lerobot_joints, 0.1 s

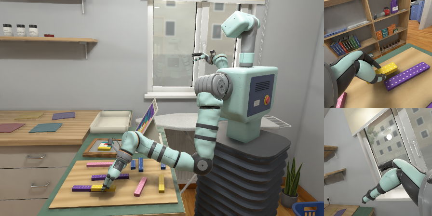R joints 39 28 8 129 44 -86 107, 516 -228 499, 74 64 -19, 66 -65 38, 81, tips 13 -10 103, 18 89 104, 3 90 105. L joints -12 14 43 111 12 -108 140, 168 646 46, 32 39 -86, 77 -64 -1, 8, tips 13 -24 104, 13 -53 105, 5 -37 57. Torso joints 365. Base. Camera -496 944 551, 72 -64 -27, -66 -75 2
{"right_j1.pos": 39.5, "right_j2.pos": 28.5, "right_j3.pos": 8.5, "right_j4.pos": 129.4, "right_j5.pos": 43.9, "right_j6.pos": -85.5, "right_j7.pos": 106.6, "right_grip.pos": 100, "right_thumb_x.pos": 12.6, "right_thumb_y.pos": -10.3, "right_thumb_z.pos": 103.3, "right_index_x.pos": 17.8, "right_index_y.pos": 89.0, "right_index_z.pos": 104.3, "right_middle_x.pos": 3.4, "right_middle_y.pos": 89.6, "right_middle_z.pos": 105.3, "left_j1.pos": -12.3, "left_j2.pos": 13.7, "left_j3.pos": 42.6, "left_j4.pos": 111.3, "left_j5.pos": 12.4, "left_j6.pos": -108.3, "left_j7.pos": 140.2, "left_grip.pos": 10, "left_thumb_x.pos": 12.7, "left_thumb_y.pos": -24.2, "left_thumb_z.pos": 104.4, "left_index_x.pos": 12.8, "left_index_y.pos": -53.1, "left_index_z.pos": 105.3, "left_middle_x.pos": 5.3, "left_middle_y.pos": -36.8, "left_middle_z.pos": 57.4, "t1.pos": 365.1, "forward.pos": 0.0, "left.pos": 0.0, "turn_left.pos": 0.0}

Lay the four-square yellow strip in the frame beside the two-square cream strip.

{"right_j1.pos": 39.3, "right_j2.pos": 28.4, "right_j3.pos": 8.4, "right_j4.pos": 129.4, "right_j5.pos": 43.8, "right_j6.pos": -85.4, "right_j7.pos": 106.6, "right_grip.pos": 100, "right_thumb_x.pos": 12.6, "right_thumb_y.pos": -10.3, "right_thumb_z.pos": 103.3, "right_index_x.pos": 17.8, "right_index_y.pos": 89.0, "right_index_z.pos": 104.3, "right_middle_x.pos": 3.4, "right_middle_y.pos": 89.6, "right_middle_z.pos": 105.3, "left_j1.pos": -16.2, "left_j2.pos": 19.9, "left_j3.pos": 38.6, "left_j4.pos": 111.5, "left_j5.pos": 18.8, "left_j6.pos": -99.2, "left_j7.pos": 130.6, "left_grip.pos": 0, "left_thumb_x.pos": 13.9, "left_thumb_y.pos": -39.8, "left_thumb_z.pos": 99.6, "left_index_x.pos": 15.1, "left_index_y.pos": -39.1, "left_index_z.pos": 100.6, "left_middle_x.pos": 5.2, "left_middle_y.pos": -36.7, "left_middle_z.pos": 56.0, "t1.pos": 365.8, "forward.pos": 0.0, "left.pos": 0.0, "turn_left.pos": 0.0}
